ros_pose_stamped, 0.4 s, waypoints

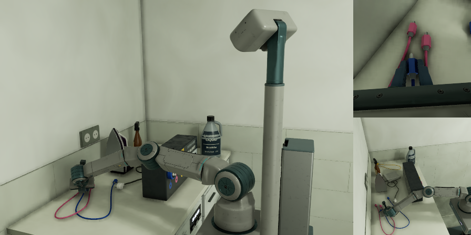R 858 -158 24, 43 -63 -65, -83 -55 -2, 20. Base. Camera -157 1057 698, 37 -91 -20, -93 -38 -2
pose: {position: {x: 0.8580, y: -0.1584, z: 0.0244}, orientation: {x: 0.799, y: -0.434, z: 0.371, w: 0.190}}
gripper: {position: 0.0202}
base: {forward: 0.0000, left: 0.0000, turn_left: 0.000}

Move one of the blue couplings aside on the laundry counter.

pose: {position: {x: 0.8581, y: -0.1586, z: 0.0175}, orientation: {x: 0.799, y: -0.434, z: 0.371, w: 0.189}}
gripper: {position: 0.0351}
base: {forward: 0.0001, left: 0.0000, turn_left: 0.000}
